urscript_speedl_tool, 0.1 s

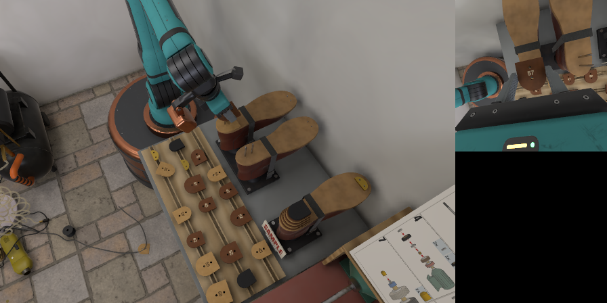R -6 710 553, 35 91 20, 47 1 -88, 57. Camera 1707, 0 86 50, 100 0 0

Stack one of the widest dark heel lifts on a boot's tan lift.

speedl(in_tool([-0.008, -0.004, 0.009, -0.03, 0.08, -0.01]), a=5)
rq_move(146)
